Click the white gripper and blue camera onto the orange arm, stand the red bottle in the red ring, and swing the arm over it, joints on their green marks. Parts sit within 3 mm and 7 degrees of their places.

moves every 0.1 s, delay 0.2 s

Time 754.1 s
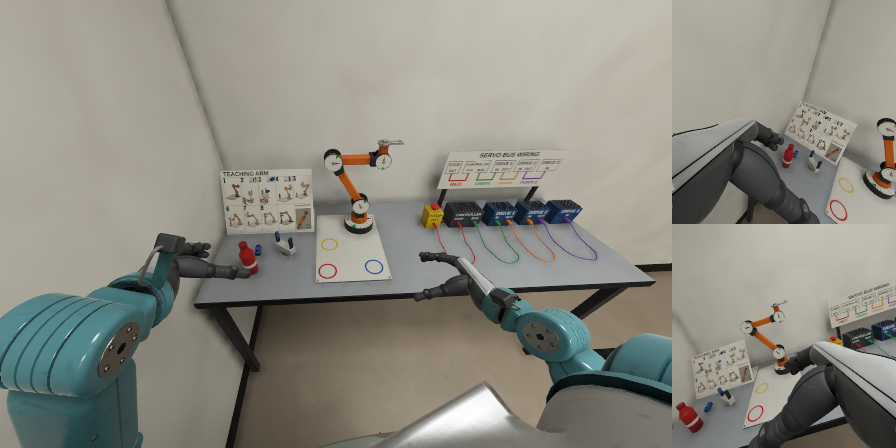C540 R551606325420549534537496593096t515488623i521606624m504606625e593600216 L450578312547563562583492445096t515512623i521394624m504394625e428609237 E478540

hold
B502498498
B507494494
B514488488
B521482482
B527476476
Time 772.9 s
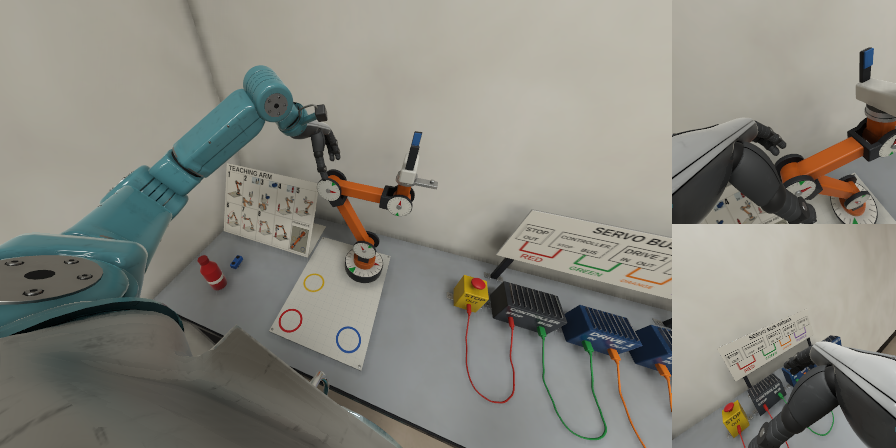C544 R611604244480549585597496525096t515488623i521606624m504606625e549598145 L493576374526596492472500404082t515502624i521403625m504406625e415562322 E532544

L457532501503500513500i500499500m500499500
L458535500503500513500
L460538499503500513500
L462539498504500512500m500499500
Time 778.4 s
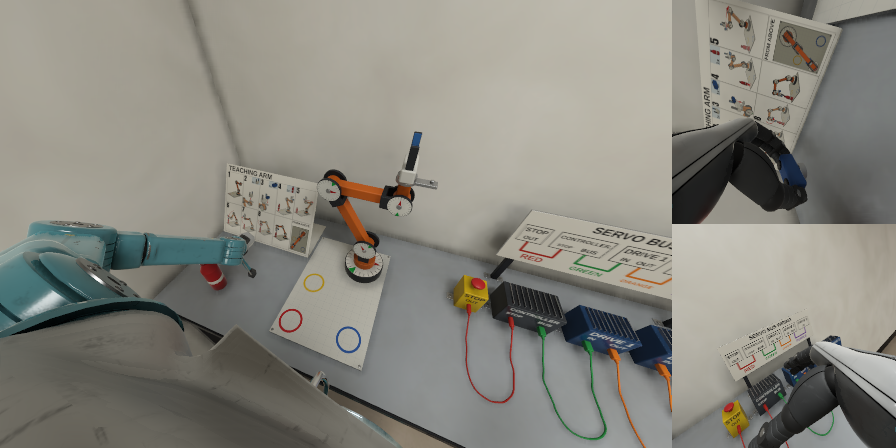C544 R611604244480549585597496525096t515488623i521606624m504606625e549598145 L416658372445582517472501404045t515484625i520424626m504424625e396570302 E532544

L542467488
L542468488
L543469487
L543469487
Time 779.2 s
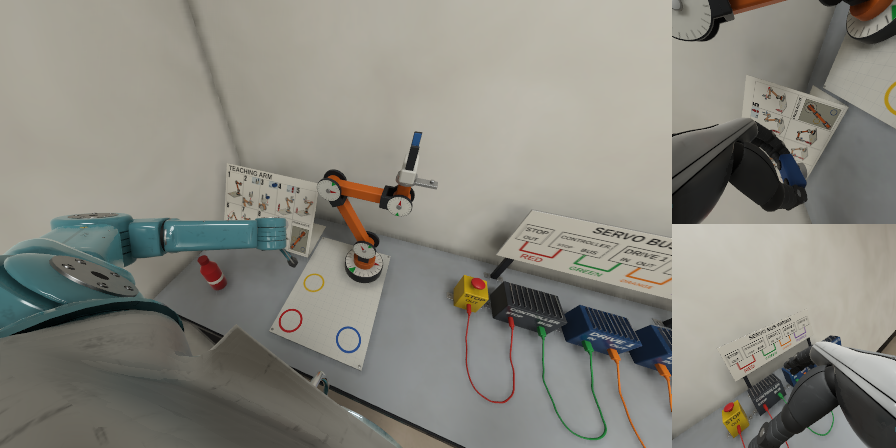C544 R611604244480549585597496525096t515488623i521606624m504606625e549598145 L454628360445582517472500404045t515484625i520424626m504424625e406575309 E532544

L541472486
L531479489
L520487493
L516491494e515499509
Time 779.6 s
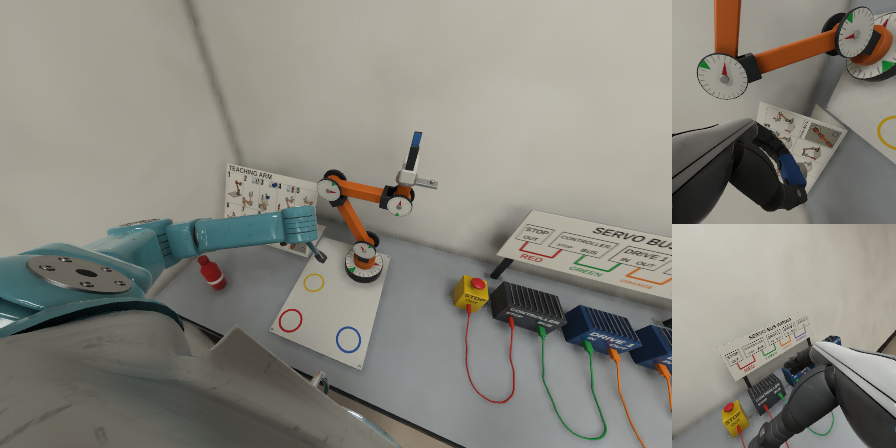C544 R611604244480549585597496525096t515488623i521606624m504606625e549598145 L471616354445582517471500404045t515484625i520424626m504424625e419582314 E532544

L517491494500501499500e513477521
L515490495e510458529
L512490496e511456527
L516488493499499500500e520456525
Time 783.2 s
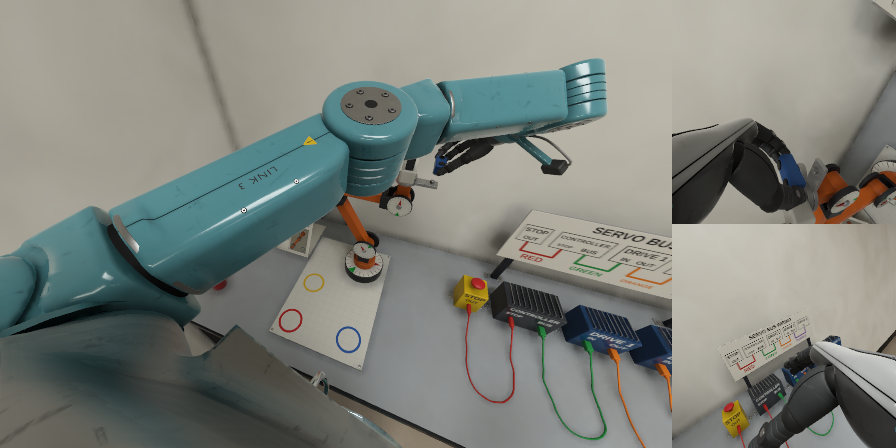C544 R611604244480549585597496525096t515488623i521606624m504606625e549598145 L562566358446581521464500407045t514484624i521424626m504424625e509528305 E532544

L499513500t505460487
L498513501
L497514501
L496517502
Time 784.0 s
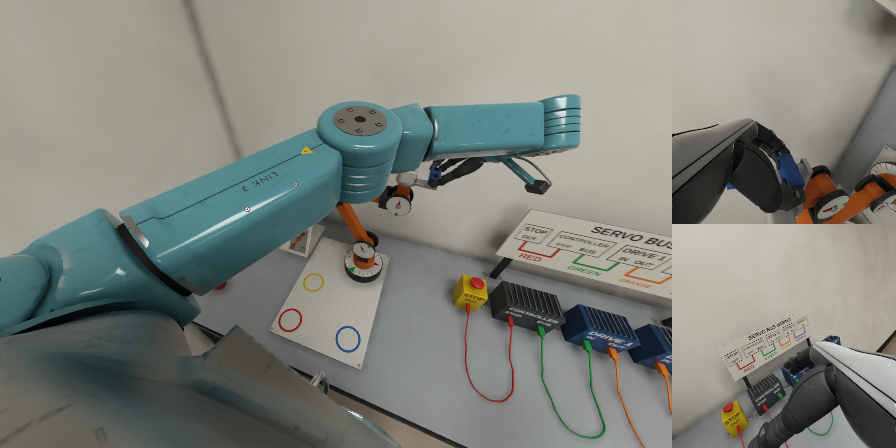C544 R611604245480549585597496525096t515488623i521606624m504606625e548598146 L561573359446581523463502407045t514484624i521424626m504423625e507533310 E532544

L496496503
L497492502
L497492502500499500500
hold
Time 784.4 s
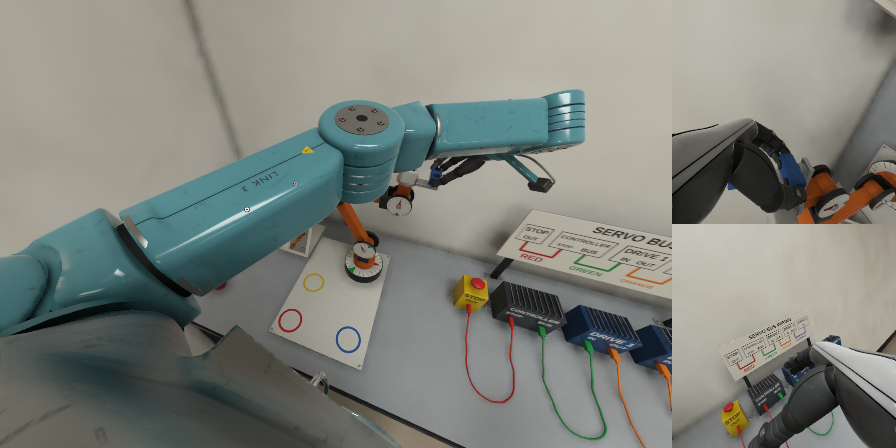C544 R611604244480549585597496525096t515488623i521606624m504606625e548598145 L561572359445581522464500407045t515484624i521424626m504424625e507533308 E532544

hold
L500499500t502469492i499520495m500512497
L500501500t500489499i500507499m500504499
L501501500t500501500i500499500m500499500
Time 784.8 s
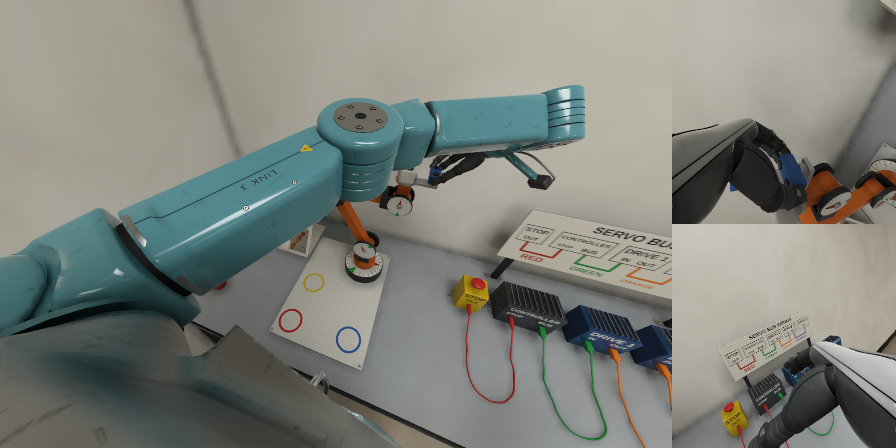C544 R611604244480549585597496525096t515488623i521606624m504606625e549598145 L561571359445581521464500407046t515485624i522424626m504424625e507532308 E532544

Li500498500
Lt501501500i500498500m500498500
Lt501501500i500498500m500497500
Lt501505500i500495500m500494500
L501500500t501509500i500490500m500490500
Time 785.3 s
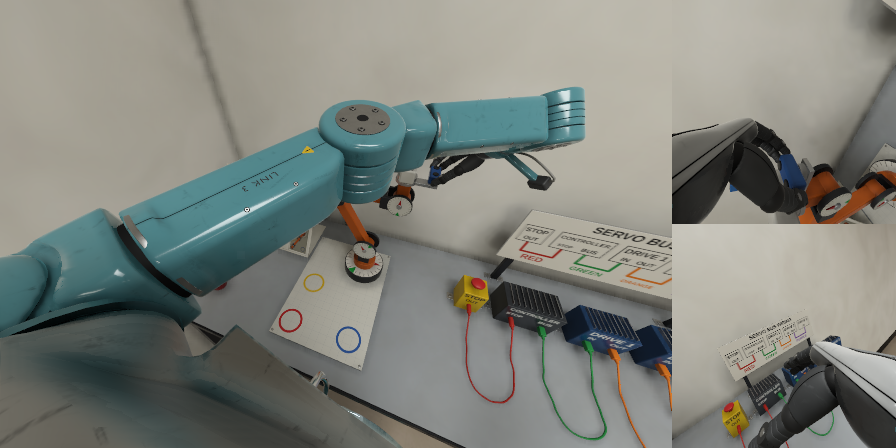C544 R611604244480549585597496525096t515488623i521606624m504606625e549598145 L561571359445581522464501407051t515488624i522422626m504422626e508533308 E532544

L504494498t500510500i500488500m500488500
L508485496t500506500i499492500m500493500
L511473493500500499500
L510466492499500498500t500503500i500497500m500497500
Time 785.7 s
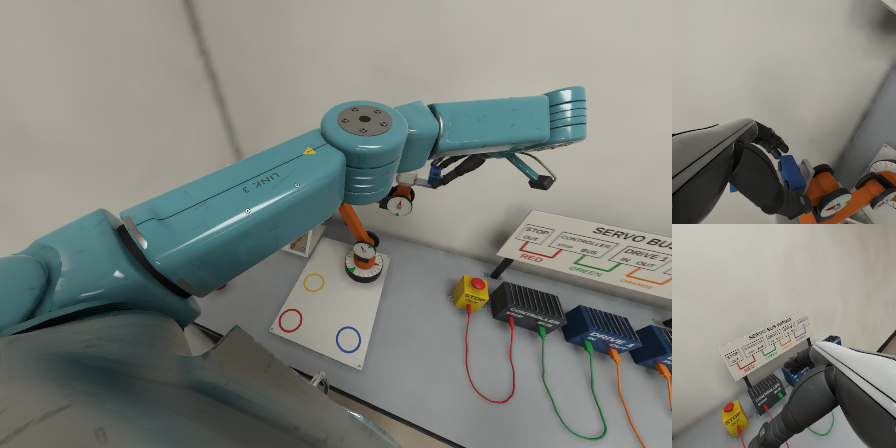C544 R611604244480549585597496525096t515488623i521606624m504606625e549598145 L562571359445581521464501407069t516496625i522412626m504412626e509532306 E532544

L500470494498500497500i500497500
L489478496497499497500
L481482500496499497500
L481483499496499496500
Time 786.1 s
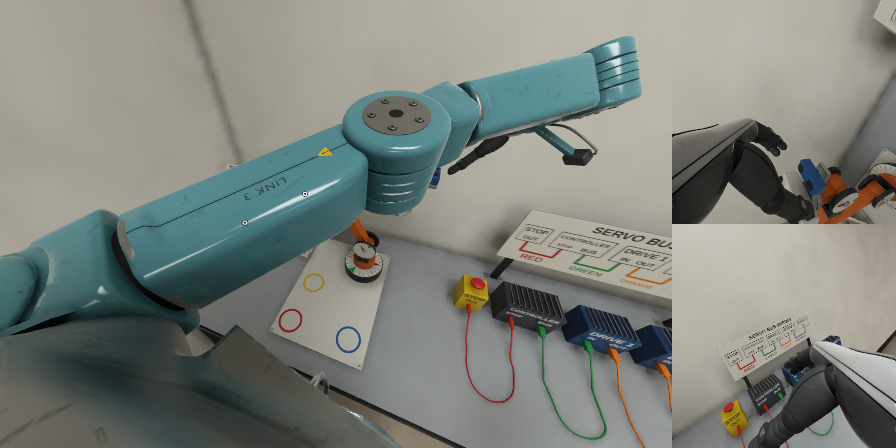C544 R611604245480549585597496525096t515488623i521606624m504606625e548598146 L565559356447583520464500407078t515500625i521407626m504407626e513527300 E532544

L475481497496499495500
L463477496494499492500e450483537
L451477496493498490500e437477536
L444481497493498490500e432474528
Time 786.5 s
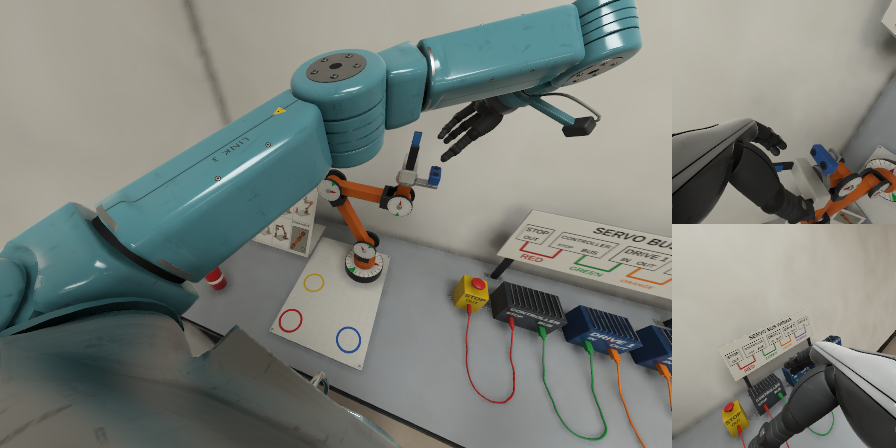C544 R611604244480549585597496525096t515488623i521606624m504606625e549598145 L557551355452587515465497406080t515501625i521406626m504406626e500521312 E532544

L443488496493497490500e430475519
L444493495492497490500e429479512
L444498495492497489500e430492510
L443504496493496489500e431506508
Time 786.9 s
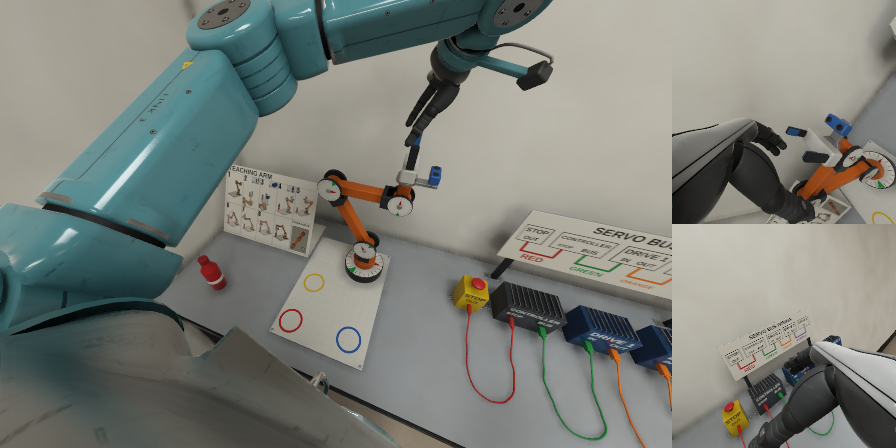C544 R611604244480549585597496525096t515488623i521606624m504606625e549598145 L536543353465594507467494406080t515501625i521406626m504406626e473511325 E532544

L443509497494496490500
L445512496495496490500
L446516496495496490500
L446519496496496491500
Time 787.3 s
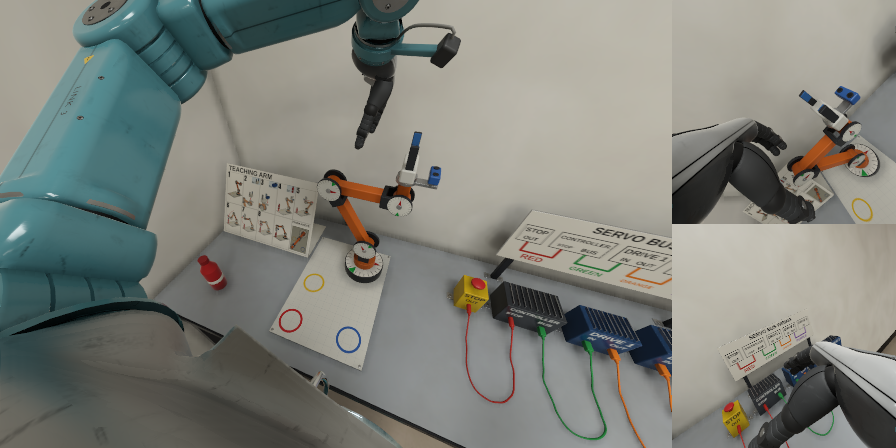C544 R611604244480549585597496525096t515488623i521606624m504606625e549598145 L510545350482598496470491405080t515501625i521406626m504406626e436514328 E532544

L447521496496496491500
L449522496497496491500
L449524495497496491500
L450525495497496492500
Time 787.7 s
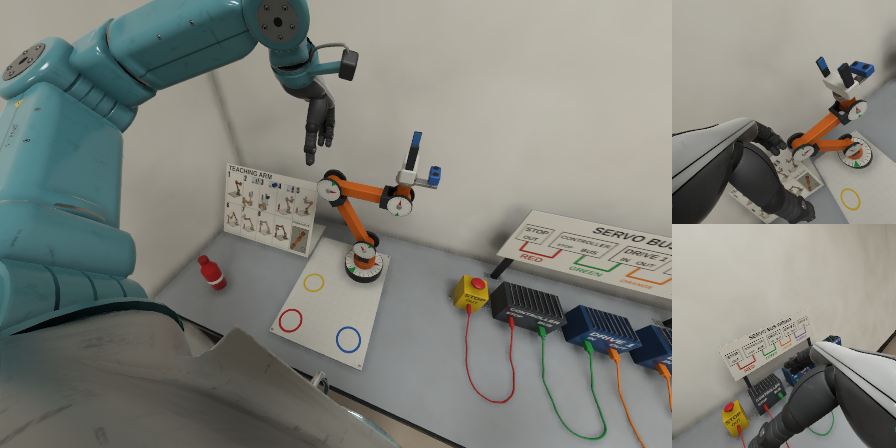C544 R611604244480549585597496525096t515488623i521606624m504606625e549598145 L491552349495600491473490404080t515501625i521406626m504406626e416523324 E532544

L450526496498495492500
L451527496498495492500
L452529496498495491500
L453530496499495491500
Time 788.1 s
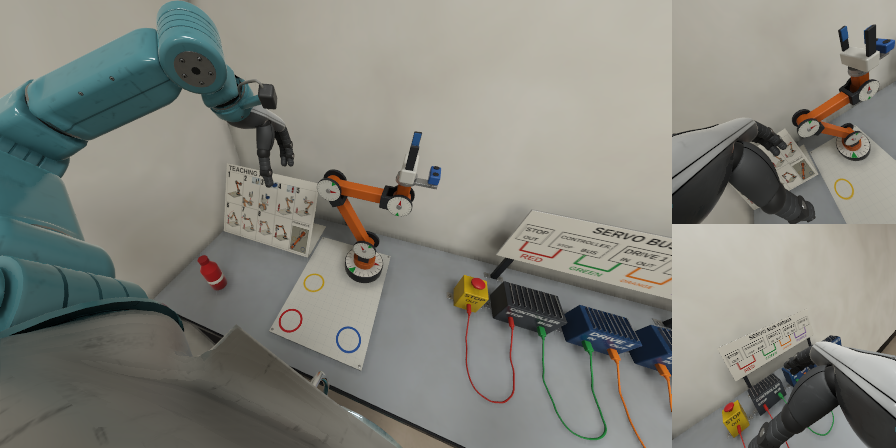C544 R611604244480549585597496525096t515488623i521606624m504606625e549598145 L470562347509599488478490403080t515501625i521406626m504406626e393536308 E532544

L453530496499494492500e475525441
L453530496499494492500e483524444
L454531497500494492500e489522446
L454533497500494492500
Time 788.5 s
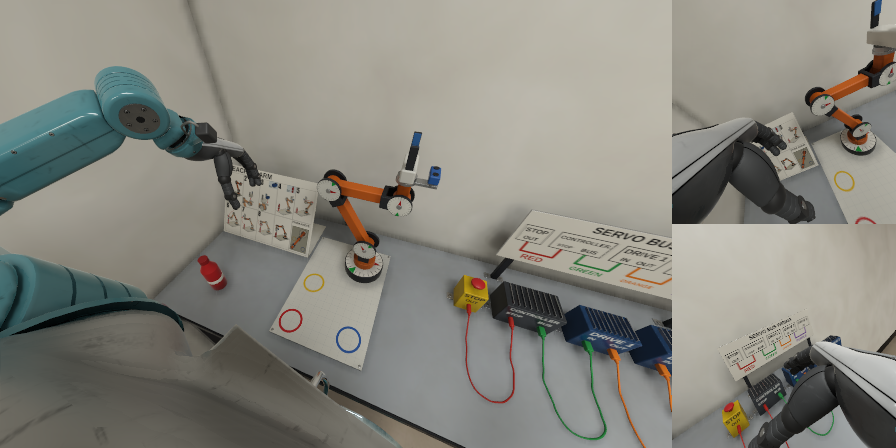C544 R611604244480549585597496525096t515488623i521606624m504606625e549598145 L450575346522597488485491402080t515501625i521406626m504406626e380547284 E532544

L455533497500494492500
L455534496500493492500
L455534496501493492500e504516466
L456535497501493492500e506520472
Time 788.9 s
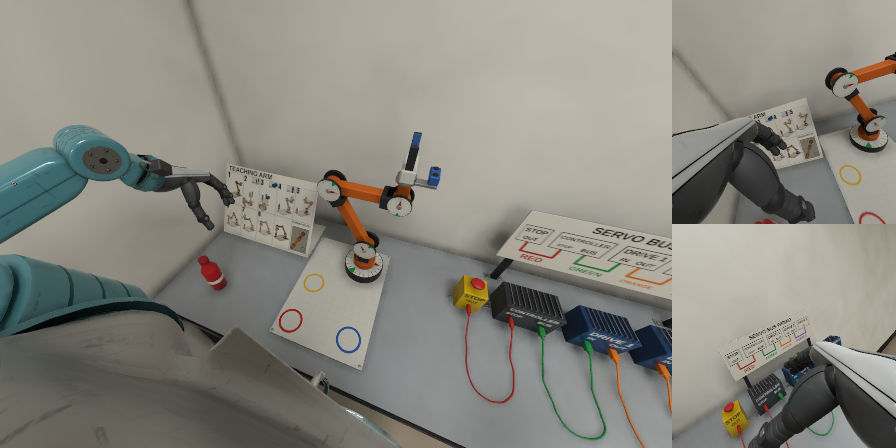C544 R611604244480549585597496525096t515488623i521606624m504606625e549598145 L431588345535593490492492401080t515501625i521406626m504406626e376555263 E532544

L457535498501492492500e508522478
L457536498501491493500e508519483
L458537498502491493500e504507488
L459538498502491492500e501500493
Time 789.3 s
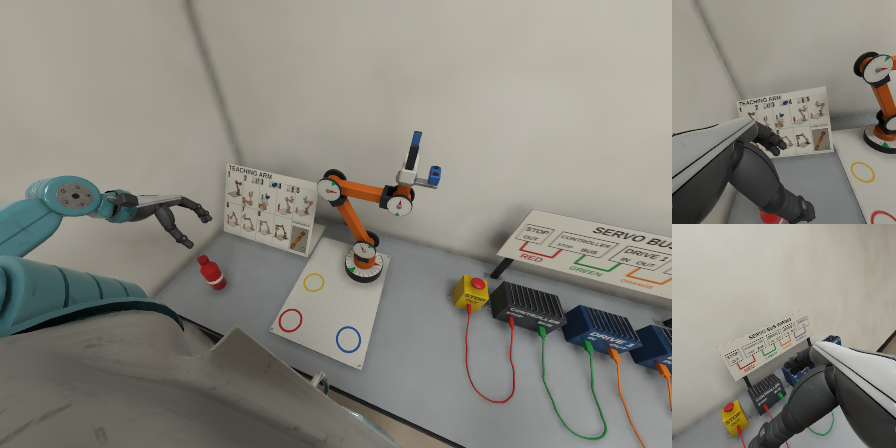C544 R611604244480549585597496525096t515488623i521606624m504606625e549598145 L413602344547588495502494400080t515501625i521406626m504406626e379562250 E532544

L459538499502490493500e504510498
L460540500503489493500e506517502
L463542501503489493500
L465543502503489494500
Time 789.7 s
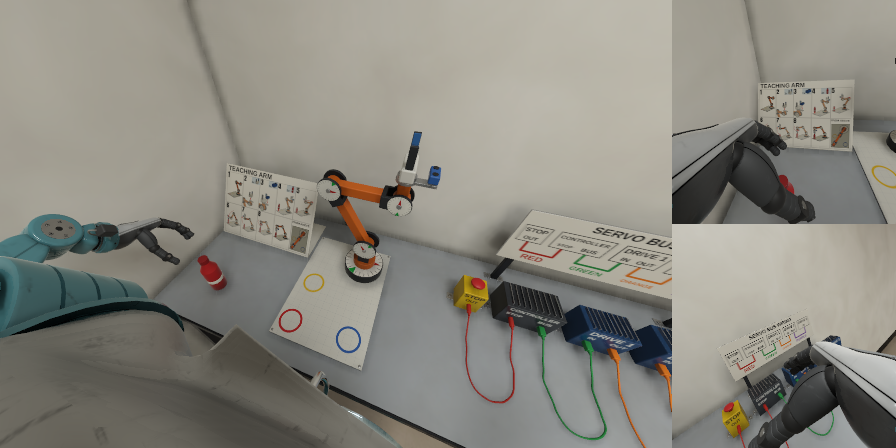C544 R611604244480549585597496525096t515488623i521606624m504606625e549598145 L395618344557582505515495401080t515501625i521406626m504406626e380566247 E532544

L472545503504488494500
L480547504504488495500
L491542505504490496500
L501530505503493498500
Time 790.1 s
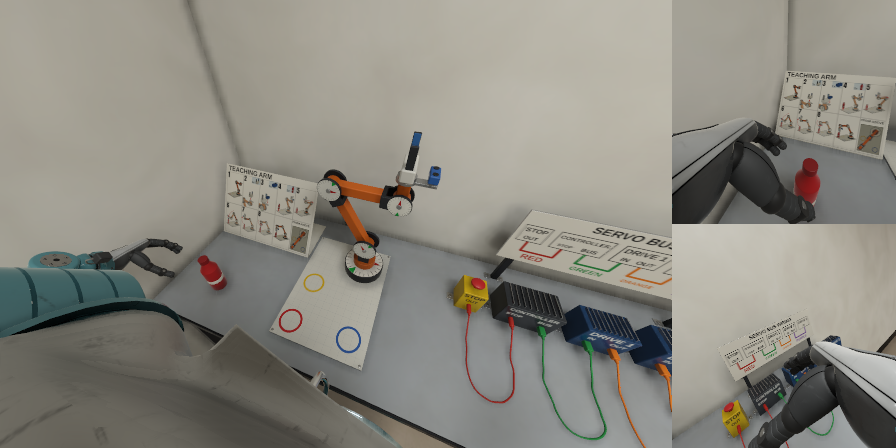C544 R611604244480549585597496525096t515488623i521606624m504606625e549598145 L380639345564574521532498405080t515501625i521406626m504406626e388583253 E532544

L504517504501496499500
L503507502
hold
hold
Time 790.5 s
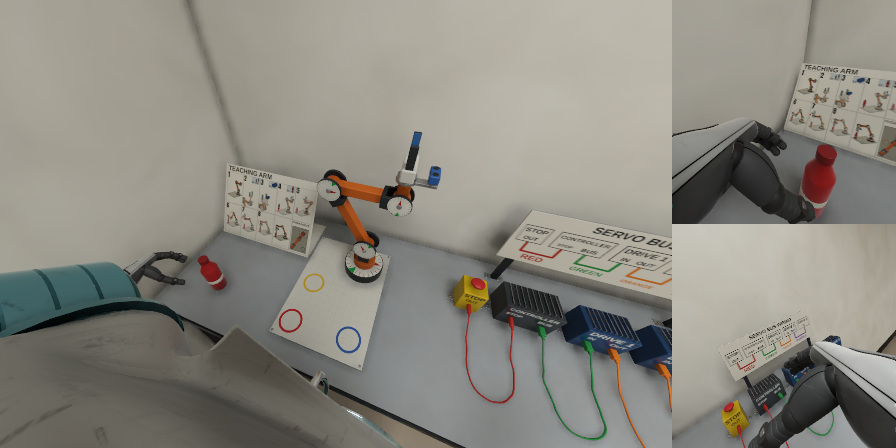C544 R611604244480549585597496525096t515488623i521606624m504606625e549598145 L380650347565571529540500408080t515501625i521406626m504406626e393590256 E532544

hold
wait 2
L499499499
hold
L499500500
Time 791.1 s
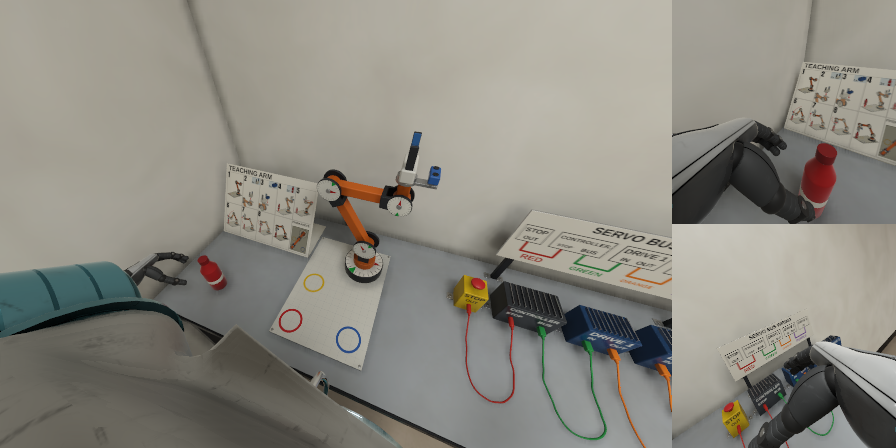C544 R611604244480549585597496525096t515488623i521606624m504606625e549598145 L380650347565571529540500409080t515501625i521406626m504406626e393589256 E532544

hold
hold
L505506502t500498500i500501500m500502500
L511512505t500496500i500503500m500504500
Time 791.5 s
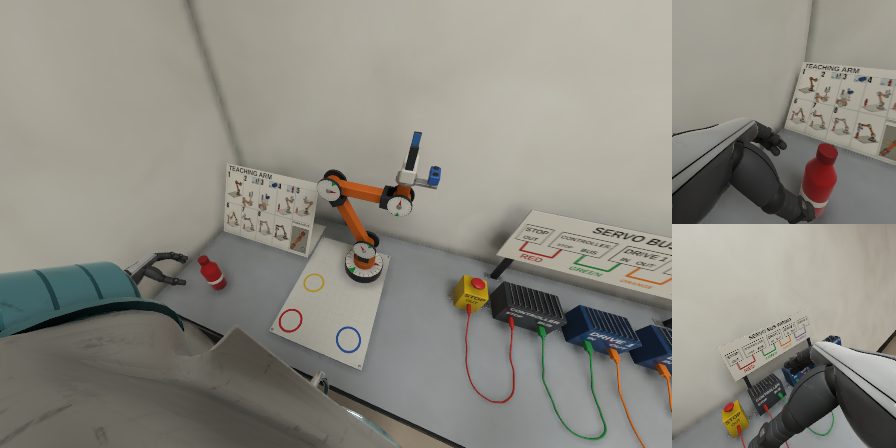C544 R611604244480549585597496525096t515488623i521606624m504606625e549598145 L380650347565571529540500409080t515501625i521406626m504406626e393589256 E532544

L519520508
L524525511t500497500i500501500m500501500
L523525511t500487500i500507500m500504499e511512511
L519522509t500499500i500499500m500501500e508508510
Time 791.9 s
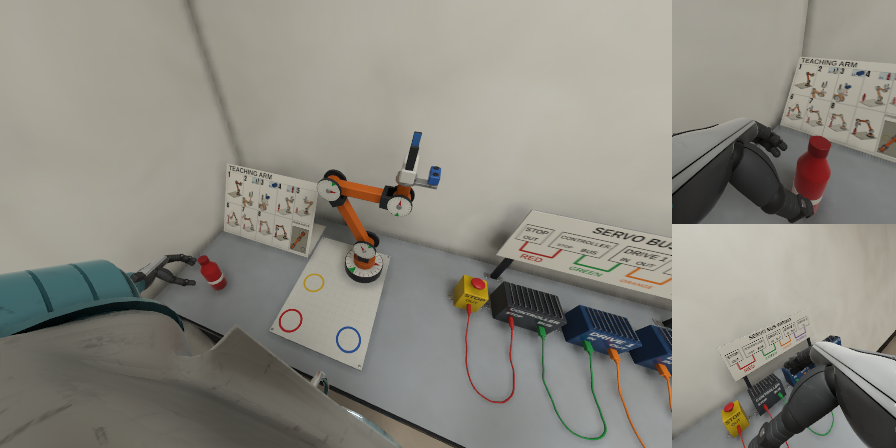C544 R611604244480549585597496525096t515488623i521606624m504606625e549598145 L387657350565571529540500409073t516497625i521409626m504410626e397594259 E532544

L515517507500499500500i500500499e507506508
L512513505m500498500e506505507
L507507503e503502504
hold
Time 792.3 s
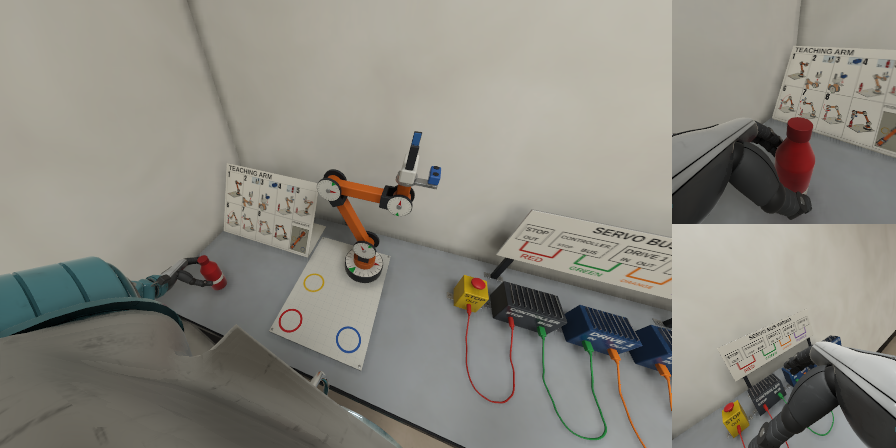C544 R611604244480549585597496525096t515488623i521606624m504606625e549598145 L393664353565571529541500409069t515494625i521410625m504411626e399597262 E532544

L500500500
Lt500498500i500505501m500503500
Lt500492500i500510501m500509500
Lt500489500i500513500m500512500
Lt500489500i500511500m500512500
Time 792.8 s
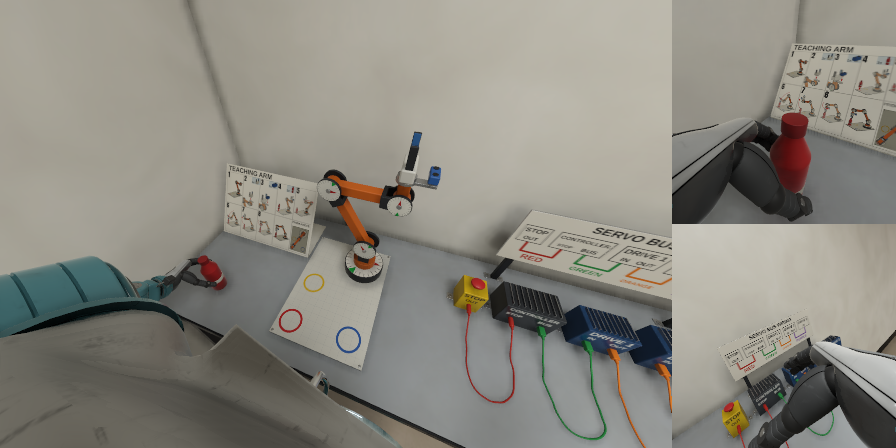C544 R611604244480549585597496525096t515488623i521606624m504606625e549598145 L394666354564571529541500409069t515495625i521412625m504410625e400597263 E532544

Lt500490500i500498500m500512500
Lt500496499i500504499m500501499
Lt501481496i500514497m500504498
Lt502467491i499523494m500510496
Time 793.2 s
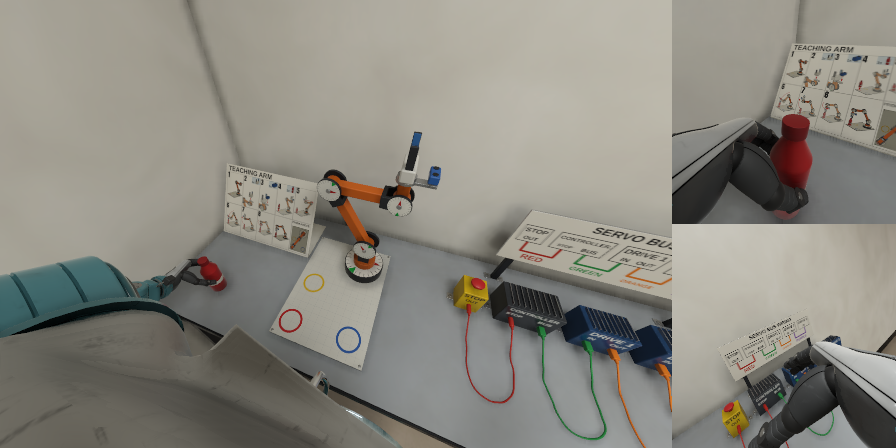C544 R611604244480549585597496525096t515488623i521606624m504606625e549598145 L394666354564571529541500409050t516486625i521421626m504423626e400597263 E532544

Lt503463489i499524494m500513496
Lt503462488i499527493m500515496
hold
hold
hold
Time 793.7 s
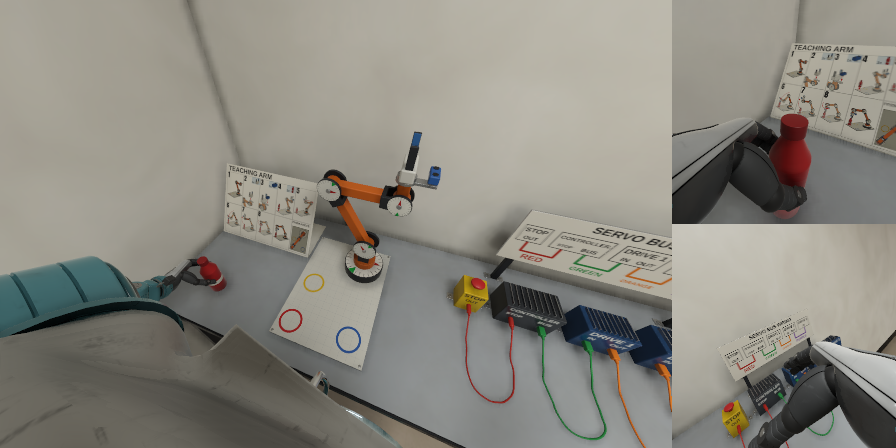C544 R611604244480549585597496525096t515488623i521606624m504606625e549598145 L394666354564571529541500409046t515484624i521424625m504423625e400597263 E532544

L501496498500503500500
L503492497500505500500
L504489496501506500500
L505487495501507500500
L506484493500509500500
L508482493500510500500
